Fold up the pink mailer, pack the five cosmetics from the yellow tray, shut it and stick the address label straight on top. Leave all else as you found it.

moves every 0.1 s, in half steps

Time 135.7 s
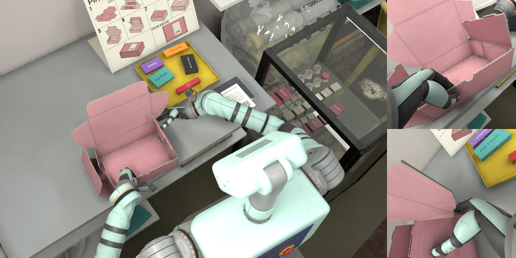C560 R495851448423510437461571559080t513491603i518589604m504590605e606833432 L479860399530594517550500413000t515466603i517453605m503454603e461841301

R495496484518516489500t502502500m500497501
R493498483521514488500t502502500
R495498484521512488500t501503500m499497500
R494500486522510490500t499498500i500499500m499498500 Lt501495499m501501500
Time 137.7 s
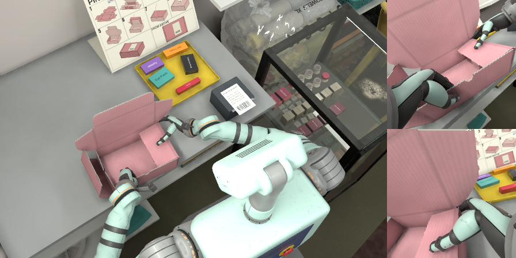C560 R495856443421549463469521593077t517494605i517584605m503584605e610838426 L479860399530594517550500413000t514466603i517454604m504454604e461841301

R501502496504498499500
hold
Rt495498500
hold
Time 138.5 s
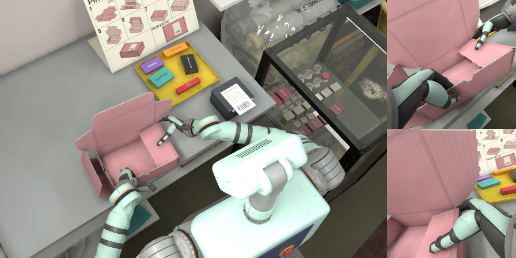C560 R495857443422550463467519593077t517494605i517584605m503584605e610838427 L479860399530594517550500413000t514466603i517454604m504454604e461841301

R500502500508494496500 Lt500499500i500501500m500501500
R501500498508494496500 Lt500501500i500499500m500499500
R501500498 Lt500501500m500498500
R501500498505496497500 Lt500502500i500497500m500497500
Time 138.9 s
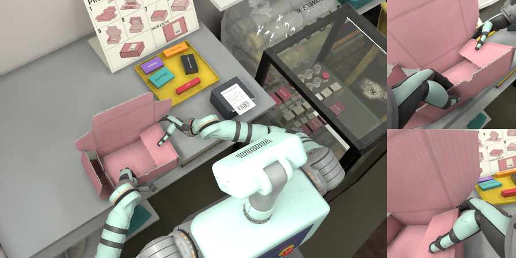C560 R495857443424552462465516592078t518493605i517585605m503584605e610837428 L479860399530594517550500413002t514468604i517453605m504453604e461841301

L503496499t500502500i500497500m500497500
L501490498
L501468498t500508500i500492501m500493501
L501444498499502502500t500504500i500497501m500497501
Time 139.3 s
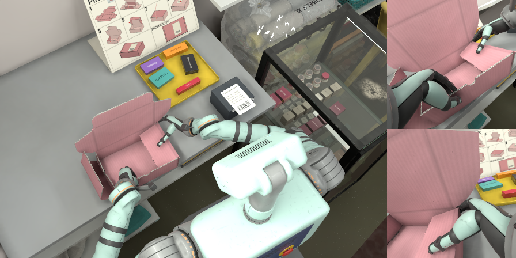C560 R495857443425554462464516592079t518492604i517584605m503584605e610836428 L479856399530594517550500413013t514474604i517448605m504448604e460840302

L493430496501516511500t499511500i500492500m500492501
R502498501502498501500 L483424493500532519500t499514500i500489500m500488501
L470424489501550530500t499517500i500483500m500483500
L460430486501564538500t499500500i500498500m499498500e437424495
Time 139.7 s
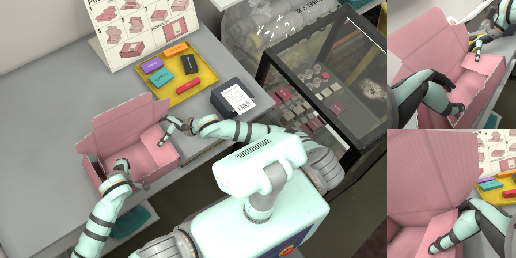C560 R495857443425553461464516592079t518491604i518583606m503584605e610836429 L474842397519597512528506404037t513486604i518437605m504437605e448829305

L450440487506572535500t500500501i500498500m499498500e453432481
Rt495500500i500505499m500505500 L438454489511574526500t500503500i500496500m500496500e472446470
Rt495502501i500499500m500499500 L423474493515576511500t500512500i500487500m500487500e489474474
L406490500520576496500t500517500i500483500m500483500e499496496
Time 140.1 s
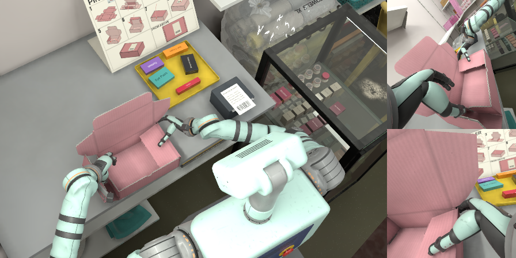C560 R495857443425553461464515592080t517491604i517585605m503585605e610836428 L457833395508599514464516408052t513492605i518428606m503428605e441818300

Rt496500500i500498501m500503500 L399500502523576488500t500515500i500486500m500486500e496504528
Rt496502501i500498500m500499500 L401506503525572487500t500501500i500500499m500500499e489500557
L411520502524558484500t500501500i500500499m500499500e491502564
L425536500522542482500
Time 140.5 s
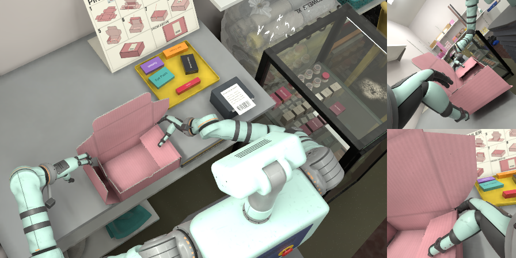C560 R495857443425554461464516592080t517489603i517582606m503584605e610836429 L436836396530592524430538439066t513500605i517422605m503421605e439818310

L451552502519528481500i500497500
L475556507516516482500
L498548508513510485500
L510534507507506490500
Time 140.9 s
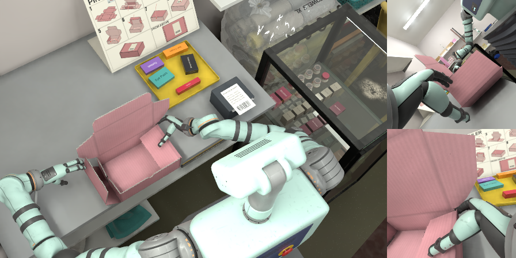C560 R495857443425554461464516592080t517490603i517581607m503583605e610836429 L431847397546583531431555454070t512502605i518419605m503419605e441821321

L509518505502502494500
L506504502
hold
hold
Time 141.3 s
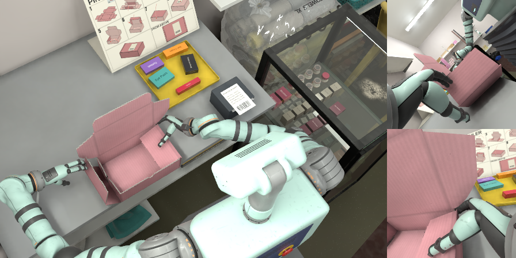C560 R495857443425554461464515592079t517490603i517581607m503583605e610836429 L432849398547583531431556454070t512502605i518419605m503419605e442823322

L509498492499498502500t500502500i500498500m500498500
L515500486499494502500
L524500478499488504500
L529500475499488502500t500503500i500497500m500497500
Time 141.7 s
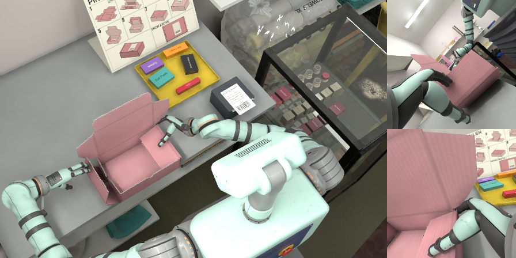C560 R495857443425554461464516592079t517490603i517581607m503583605e610836429 L435849395543584533433555449074t512504605i518417605m503418605e444825316

L527500487501492498500t500504499i500496500m500496500
L527500502503496497500i500497500m500497500
L526500512504500495500t500503500i500498500m500497500
L526500517504504493500
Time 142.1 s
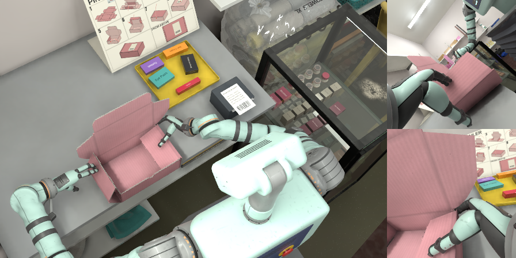C560 R495857443425554461464516592079t517490603i517580607m503583605e610836429 L441850396545582536436558449081t512508604i518413605m503414605e447829312

L530500520506504494500
L533500521506502494500t500497501i500503501m500502500
L535500521504502495500t500494502i500502501m500501500
L535502523501504498500t500487503i500506502m500503500
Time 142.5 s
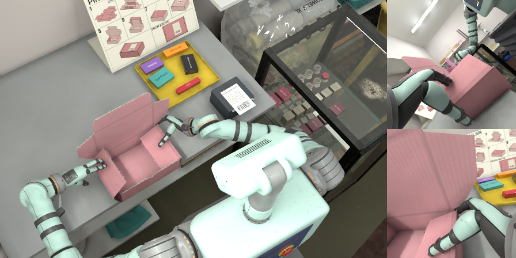C560 R495857443425554461464516592079t517490603i517580607m503583605e610836429 L448851401549579537437562453077t513505605i518415606m503415605e449832315

L533504523500506500500t501480502i500510502m500505500
L533504523499504502500t501482502i500510502m500506501
L528506519496502505500t501485500i500509501m500505500
L525506514496502507500t500494499
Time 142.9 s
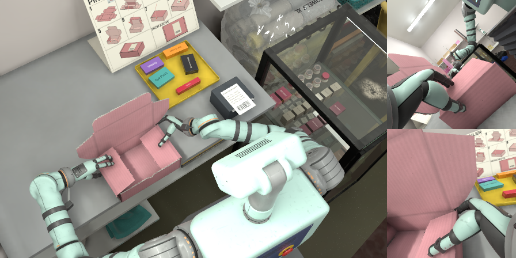C560 R495857443425554461464516592079t517490603i517580607m503583605e610836429 L454852405549580534435560453049t513485607i517426608m503421606e451834319

L521506513496502507500t500494499i500505500m500503500
L518508510495500509500t500499499i500501500m500501500
L517508507495500509500t500504499i500499499m500501500
L513506506493500510500t500499498i500505498m500511499
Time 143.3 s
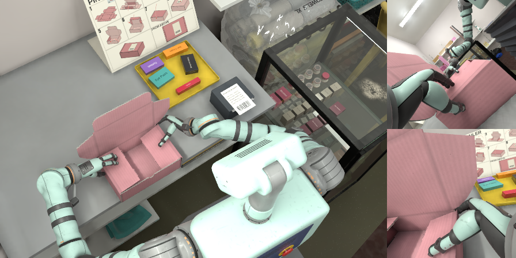C560 R495857443425553461464516592079t517490603i516580607m503583605e610836429 L457855407544585531431553452049t513487606i517428607m503423606e451834320

L511508505492500512500t500499498m500510499
L509508505491500516500t500502499i500493499m500501499
L508510502488500517500t500501500m500495500
L506510502486500519500t500491499i500498500m500503500
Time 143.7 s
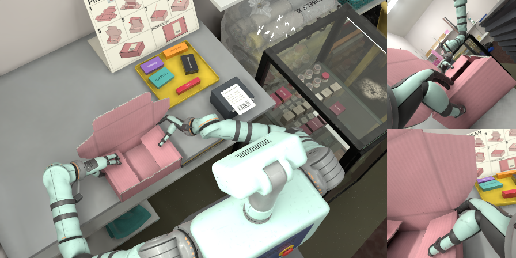C560 R495857443425553461464516592079t517490603i516580607m503583605e610836429 L457857408535591525426542448051t513489604i517425606m503427605e450833321

L503508499485500522500t500491499i500506499
L501506498485500522500m500508500
L501504498488500519500
L501502498491500514500t500495500i500502500m500505500
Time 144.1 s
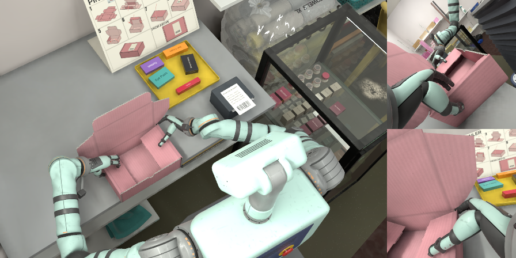C560 R495857443425553461464516592079t517490604i516580607m503583605e610836429 L457859408518597513420523444040t513484604i517430605m503431605e447830322

Li500502500
L503498499497500501500t500496500i500502500m500505499
Lt500495500i500502500m500505499
Li500502500m500505499
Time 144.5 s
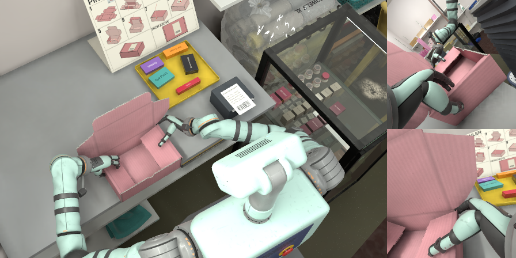C560 R495857443425553461464516592079t517490603i516580607m503583605e610836429 L457859408517598511420520444038t513483604i517432605m503433605e447829322

Li500502500
L503500499499500504500t501495499m500505499
L503502497495500509500t501492499i500503500m500506499
L506506494490500514500t501492498i500504499
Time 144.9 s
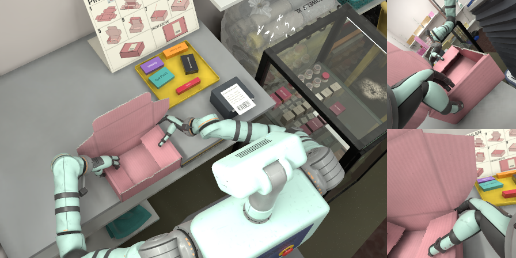C560 R495857443425553461464516592079t517490603i516580607m503583605e610836429 L457859407513599510419516444035t513481604i517433605m503434605e446829322

L507508492488500517500t501491498i500504499m500506499
L504510493488500517500t501490498i500504499m501506499
L502512494490500514500t501491498i500504500
L499512496493500510500t501491498i500504500m501505499
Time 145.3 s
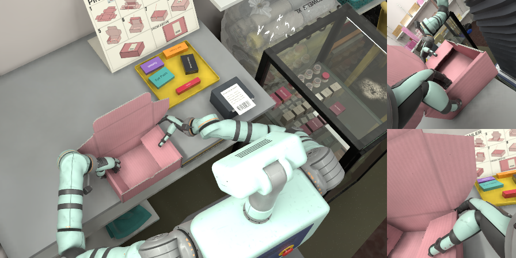C560 R495857443425553461464516592079t517490603i516580607m503583605e610836429 L457862406500600501418501443024t513476603i517438604m504440604e445826323

L499512496496500507500t501490498i500505500m500505500
L499512497t501490498i500506499m500505499
L497512497501500498500t501490498m500505500
L497514497t501490498i500505499m500506499
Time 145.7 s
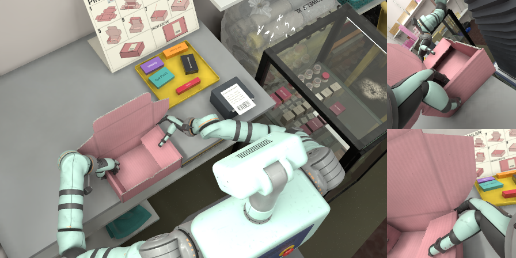C560 R495857443425553461464516592079t517490604i516580607m503583605e610836429 L456864405499600500418500443020t513473603i517441604m504441604e445827323

L497516497
hold
L495514496498500499500t501489497m500505500
hold
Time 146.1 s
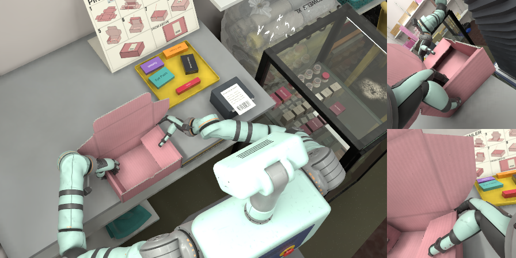C560 R495857443425553461464516592079t517490604i516580607m503583605e610836429 L456864405500600500418500443020t513473603i517441604m504441604e445827323

hold
hold
L497508497t501487496i500507499m500507499
L497502497t501483493i500510498m500509498e506506502
L497498497t501482493i500511498
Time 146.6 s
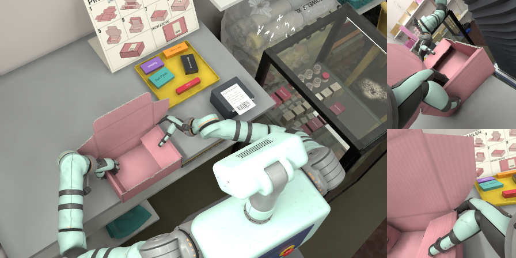C560 R495857443425553461464516592079t517490604i516580607m503583605e610836429 L456864405500600500418500443019t514472603i518440604m504440605e445827323

L499496497
hold
L501496498
hold
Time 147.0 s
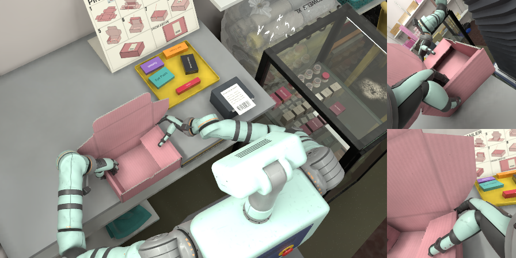C560 R495857443425554461464516592079t517490604i517580607m503583605e610836429 L455863405500600500418500443018t513472603i518442604m504441605e445827323

hold
hold
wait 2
L501496498504500495500t503477490i499514496m500510497
L499496497507500490500t503476489
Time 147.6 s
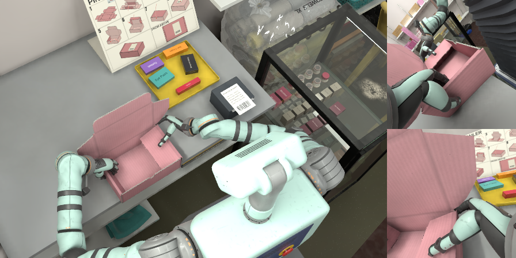C560 R495857443425554461464515592079t517490604i517580607m503583605e610836429 L455863405503600502418504443017t514472603i517442604m503442605e445827323

L497496497510498486500t503473488i499517495m500513496
L499496496511498485500
L499496496510500486500
L499496497510500488500
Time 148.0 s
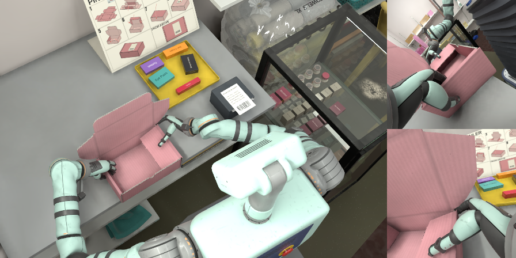C560 R495857443425554461464515592079t517490604i517580607m503583605e610836429 L455863405514599510419517443012t513469603i517444605m503444605e447830320

hold
hold
Lt503477488i500516494m501512496
hold
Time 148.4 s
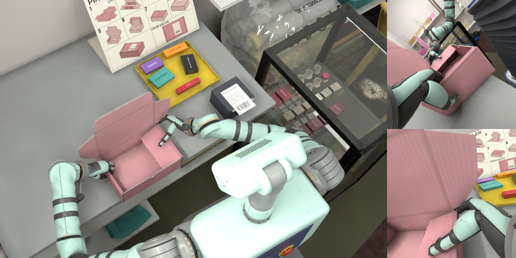C560 R495857443425554461464515592079t517490604i517580607m503583605e610836429 L455863405515598511420519444004t513465602i517449603m503448604e448830320

hold
hold
hold
R509494505 L504496501497500501500t503479489i500512495
R521486515 L504496501497500503500t502481491i500511496m500508497
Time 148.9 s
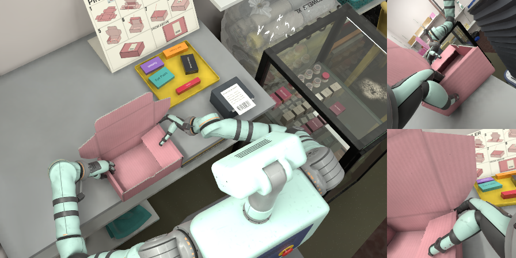C560 R496857444425554461464515592078t517491604i517579607m503583605e611835429 L455863405515598510419518443004t514465602i517448604m504448605e447830320

R532478527503498499500e529470528 L504498499496498507500
R543472536507494498500t496500500i501509498m500505500 L504498499493496508500t502483492i500510496
R550470541513486493500 L503500499493498510500t502484492m500508496
R554466542518478489500t497498500i501509498m500505500 L503500499493498510500
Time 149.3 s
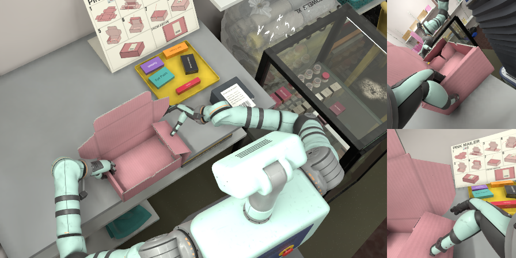C560 R506851452430559460457511590080t514491604i517585606m503587606e619826437 L455864405508600506420510441004t514465602i518449604m503449605e447829321

R552458535528466484500 L503500499495498509500t502484493i500509497
R547452523538456478500t499504501i500499500m500498500 L503498499496498507500
R541446511544450474500i500494501m500496500 L501498498
R533444496544446472500t500503501i500493501 Lt502482492i499510497m501508497
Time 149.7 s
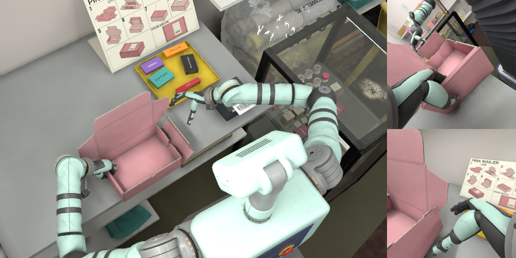C560 R516842457455581461431496572078t513494605i518583606m503586605e625803448 L455864405504600503420505440004t514465603i518449604m503449604e446828321

R522442475547444471500t500505500i500495500m500496500
R511442457546444472500i500497500m500496500
R500448446543446476500t500504500i500497500m500496500
R488456438539446481500t500504500i500496500m500495500
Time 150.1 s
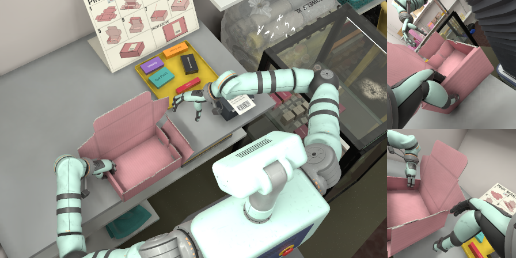C560 R519831448484597480407493536069t513498605i518579606m503581605e622787452 L455864405504600503420505440004t514465603i517449604m504448605e446828321

R464472428531446493500t500504500m500495500
R441490419522446505500t500504500i500497500m500495500
R428498415515448511500t500504500i500496500m500495500
R422502413512450514500t500504500m500495500
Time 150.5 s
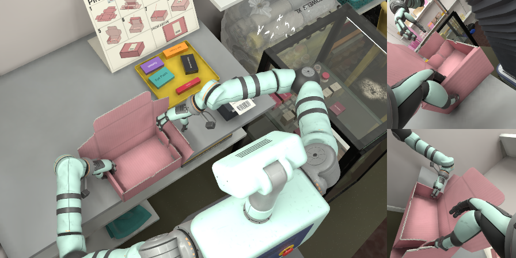C560 R506830431487599491401486495059t513503605i518574606m503575605e608787454 L455864405504600503420505440004t514465603i517449604m504448605e446828321

R420504413510454516500t500504500i500496500m500495500
R418508414508460515500t500504500i500496500m500495500
R412516412505472512500t500504500m500495500
R408524411501484509500t500504500i500496500m500495500
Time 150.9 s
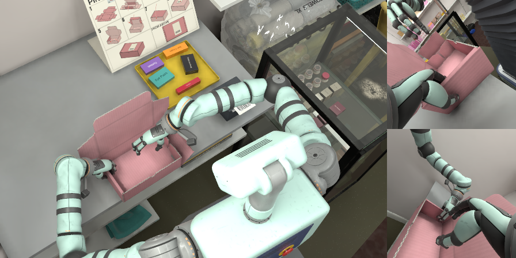C560 R486833412481598492407479468049t513507605i518570606m503569606e587794451 L455864405504600503420505440004t514465603i517449604m504448605e446828321

R404526412498490506500t500504500i500496500m500495500
R407528415498492506500t500504500i500496500m500495500
R422534428498494506500t500504500i500495500m500495500
R444538445498496506500t500504500i500495500m500494500
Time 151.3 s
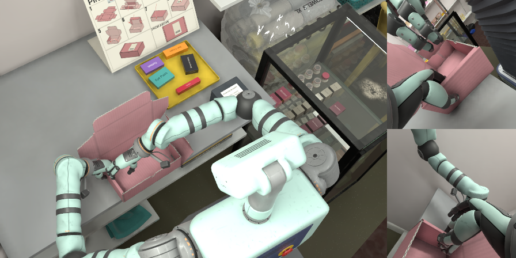C560 R467841395479597489410476463039t513512605i518565606m503563606e566800440 L455864405504600503420505440004t514465603i517448604m504448605e446828321

R472538470t500504500i500494500m500494500
R492534491t500504500i500494500m500494500
R500518500t500505500i500494500m500494500
Rt500505500i500494500m500494500
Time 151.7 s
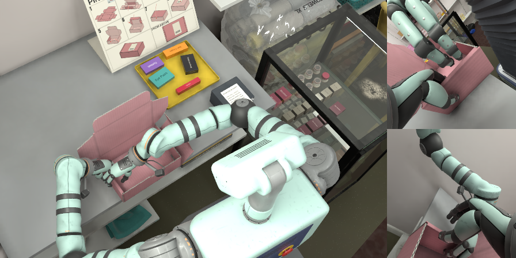C560 R465847393477597489411475462027t513517605i518558606m503556606e562805435 L455864405504600503420505440004t514465603i517449604m504449605e446828321

Rt500505500i500494500m500494500
Rt500505500i500494500m500494500
Rt500506500i500493500m500494500
R504498499t500506500i500493500m500494500
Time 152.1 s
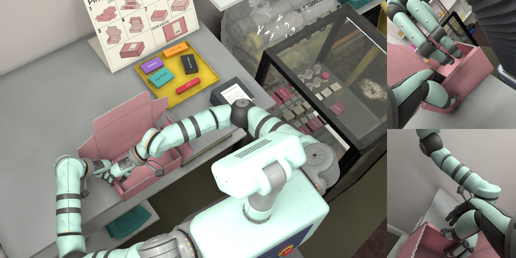C560 R465847393477597489411475463014t513523605i518550606m503549606e562805435 L455864405504600503420505440004t514465603i517449604m504448605e446828321

Rt500506500i500493500m500494500
Rt500506500i500493500m500494500
R503498499500498500500t500506499i500494499
R504500499t500506499m500497499
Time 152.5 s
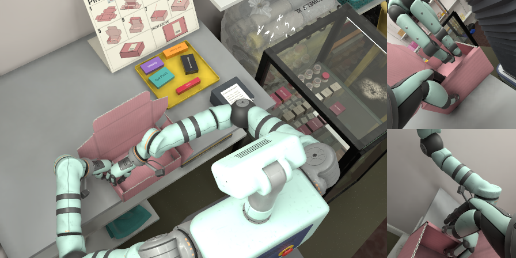C560 R465847393477597489411475462001t513529604i518543606m503543606e563805435 L455864405504600503420505440004t514465603i517449604m504448605e446828321

R504502499t500506500 Lt502483493i500510496m500509496
R504504499499498502500
R503510499t500504500
R503518499500500500500t500504498i500497499m500499499
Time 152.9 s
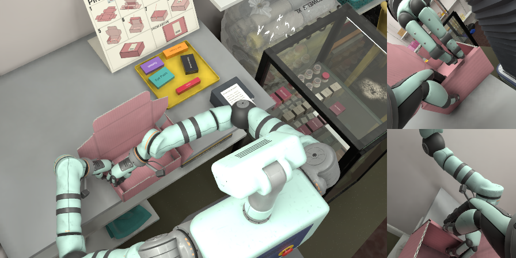C560 R465849393477597488412474461000t513533605i518542605m503542605e563806435 L455864405504600503420505440004t514465603i518449604m504449605e446828321

R503522499t502516493i499489495m501495497
R503522499t502521490i498485493m501493496
R503520499t501513495i499490496m500495498
R503524499t501506498i498495498m500497500
